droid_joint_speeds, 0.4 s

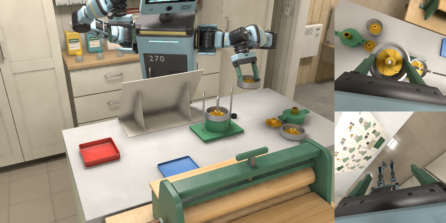R joints 137 34 -75 98 -61 115 -107, 403 -159 398, 0 0 -100, 0 -100 0, 110. L joints 124 81 -87 119 72 -95 -108, 453 470 244, 40 29 -87, 61 -79 2, 82. Torso joints 462. Base. Camera 1927 348 794, -88 -16 -45, -18 98 -2

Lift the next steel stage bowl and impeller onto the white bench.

[0.00, 0.00, 0.00, 0.00, 0.00, 0.00, 0.00, 0.00, -0.48, 0.11, -0.23, 0.10, -0.45, 0.24, 0.74, 0.17, 0.000, 0.000, 0.000, 0.000]
